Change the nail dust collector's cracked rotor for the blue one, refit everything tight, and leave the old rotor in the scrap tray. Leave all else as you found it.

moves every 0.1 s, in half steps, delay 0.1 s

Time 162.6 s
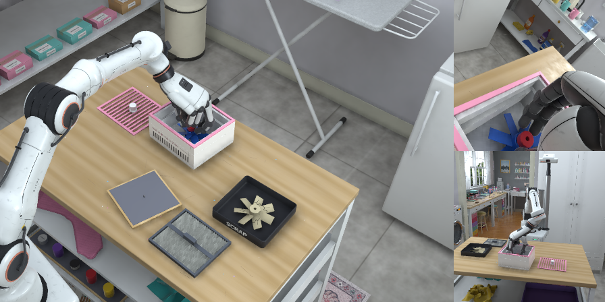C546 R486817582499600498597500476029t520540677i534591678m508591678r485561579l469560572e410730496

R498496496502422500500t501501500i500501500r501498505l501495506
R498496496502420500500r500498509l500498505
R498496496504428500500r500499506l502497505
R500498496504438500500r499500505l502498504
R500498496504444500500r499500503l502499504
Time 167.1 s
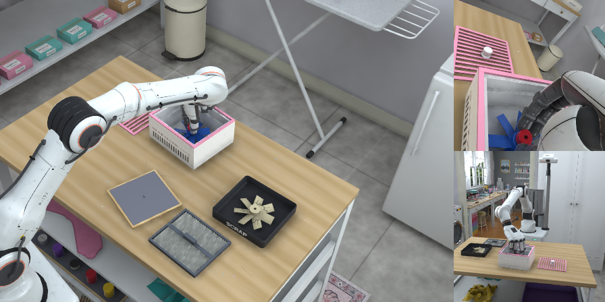C546 R486816581499600499485501599018t520547677i534586678m509586678r486561579l469559572e427726480

R494498498502560496500
R496498500500554496500
R496498500500548498500
R496498500500544498500
R496500500500542496500i498493497
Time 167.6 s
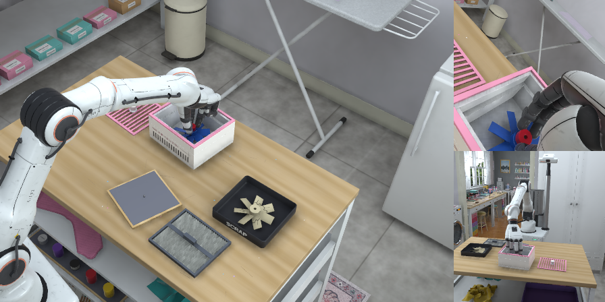C546 R485816581499600499541501591018t521547677i534586678m508585678r486561579l469559572e415716475

R496498500500540496500
R496498500500538498500
R496498502500538498500
R496498502500542498500
R496498502500544498500
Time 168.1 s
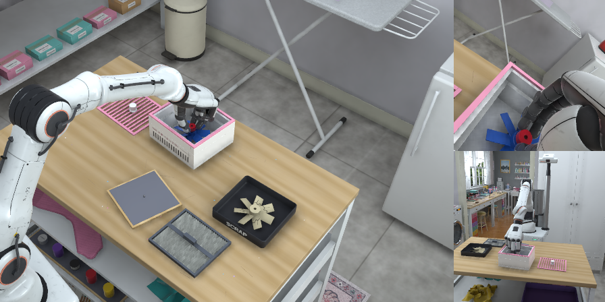C546 R485817581499600500572501569018t521547677i533586678m508585678r486561579l469559572e410714476

R498498502500544498500
R498498502500550498500
R498498502500560498500
R498498502500568498500
R498498502498572498500
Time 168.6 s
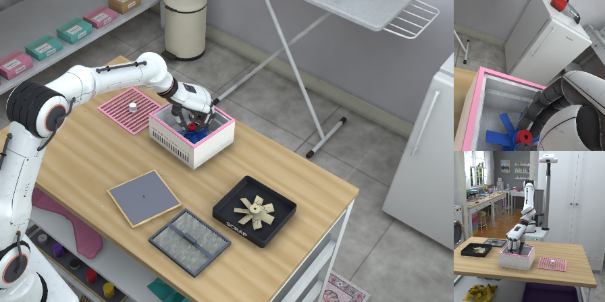C546 R485817581499600501597501523018t521547677i533586678m508585677r486561579l469559572e408718483

R498498502498572498500
R500500502498572498500
R500500502498574498500
R500500500500574500500
R500500500500566500500
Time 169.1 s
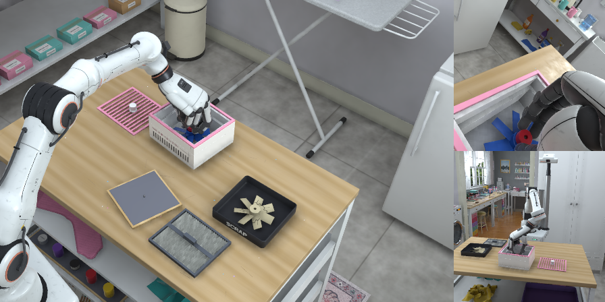C546 R485817581500600500592500461018t521547677i533586678m508585678r486561579l469559572e410729496

R502500500498554500500
R502500498498546500500
R500500498500540500500t502509498i499495499m500497499
R500500498500522502500t501503500i500498500m500499500
R500500498500500502500t500499500i500501500m500501500
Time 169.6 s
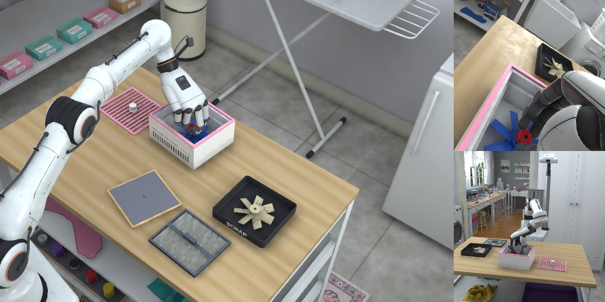C546 R485817582500600500565500424018t521547677i533587678m508586678r486561579l469559572e416751509

R502500496500476500500t500498500
R500500496500458500500t501498500i500502500m500502500
R500498498500452500500t501498500i500502500m500502500
R498498498502444500500t500496500i500504500m500504500
R498498498502436500500i500502500
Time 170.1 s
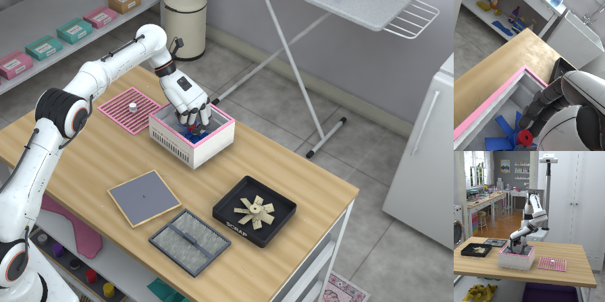C546 R485817582499600499585500447024t521543677i534589678m508588678r486561579l469559572e413740503

R498496496502428498500r500500501l500500501
R500498496502422498500m500501500r500499502l500499502
R498498496502422500500i500501500m501501500r500497508l501497507
R498498496502420500500r500498505l502496507
R500496496502426500500r500498509l501498507
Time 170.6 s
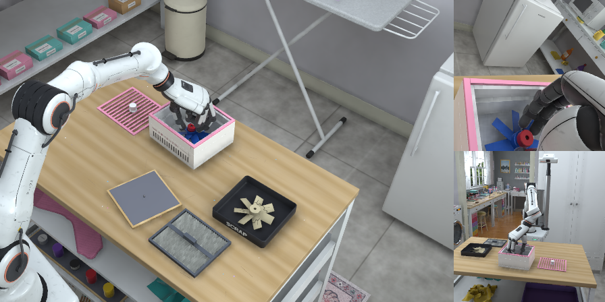C546 R485817581500600498597501523030t521540677i534592678m509592678r486559586l470556578e408719484

R500496496504436500500r500499507l500499505
R500498496504442502500r500499506l500501504
R500498496502448502500l501500503
R502498496502456500500r500500502
R502498496504460500500
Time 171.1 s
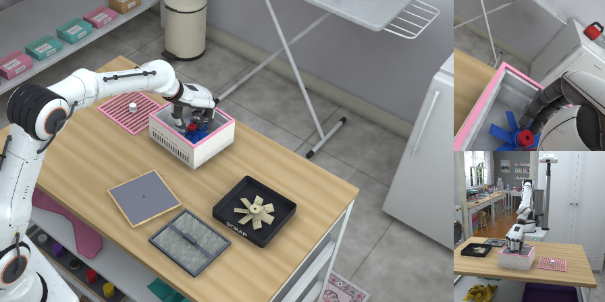C546 R485817581501600498572501570030t521540677i534592678m509592678r486557593l470556584e410715476

R502500496504460502500
R502500496502462502500
R500500496502462502500
R500498496502460502500
R502498498502460502500
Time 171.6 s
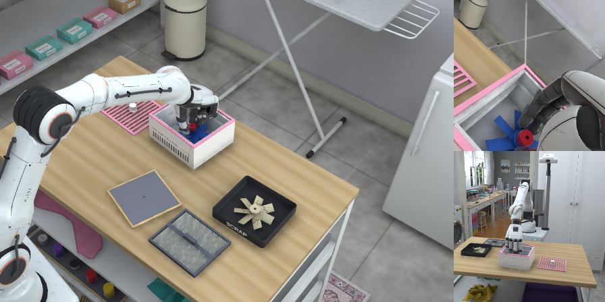C546 R485817581501600499541501591030t521540677i534592678m509592678r486558594l470555584e414716475

R502500498502456502500
R500502498502450502500
R500500498500444502500
R500500498500436502500
R502500498500428502500
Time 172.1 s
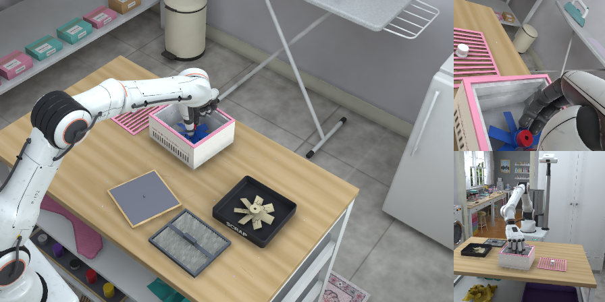C546 R485816581501600499499501600030t521540677i534592678m509592678r486558594l470555584e421720477

R502502498500424504500
R500502496500424504500t500503500i500499500m500499500
R500504496500434504500t500506500i500495500m500495500
R500502498498450504500t500506500
R500502498498458504500t500506500i500495500m500495500
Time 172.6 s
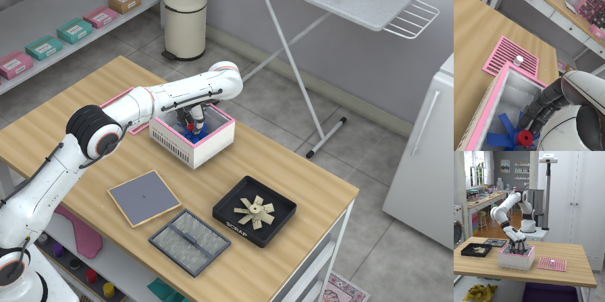C546 R486816581501600501434500575022t521545677i534588678m509588678r486558594l470555584e437741488

R498502498498460502500t500500499i500495500m500495500
R498502496498474502500t500500499i500498500m500500499
Rt500507498i499498499m500498499r500500499
R498502496t500513497i499497498m500497498r500500496l500500497
Rt501514497i499496498m500495498l501500496
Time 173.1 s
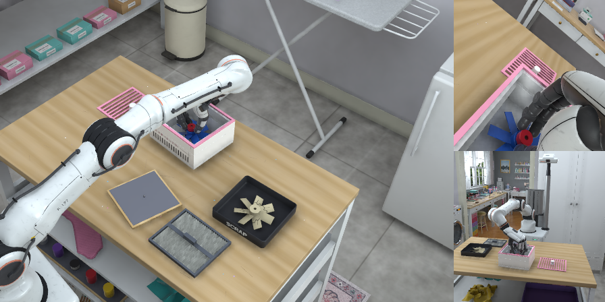C546 R486816581500600501421500561020t521546677i534586678m509587678r486558594l470555584e441753493

Rt501510498r500500496
Rt501512497i499495499m499494498r500500496l501501496
R498500498500516500500t502520494i499491497m499490496r500500496
R498500498500536500500t503528490i498488496m499487494r499500496l500501497
R498500498502544500500i498488496r499501496l500501497
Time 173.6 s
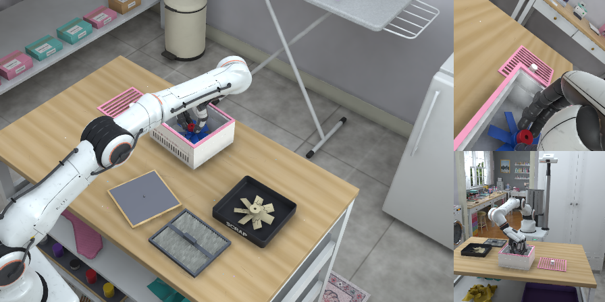C546 R486817581500600500427500568018t521547677i534585677m509586678r486557587l470557578e440750492

R498500498502552498500r500501496l500501497
R498498498502564498500r500501496l500501497
R498498498502572498500r500501497l500501497
R498498498502576498500
R498498498502572496500r499502498l500501498
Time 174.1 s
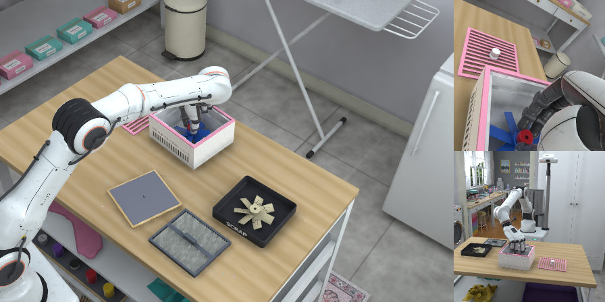C546 R485817581499600499476501597017t521547676i534585677m509586678r486558581l469558573e429729482

R498498500502566496500
R498498500502560496500
R498498500502550496500
R498498500500544496500
R500498500500542498500
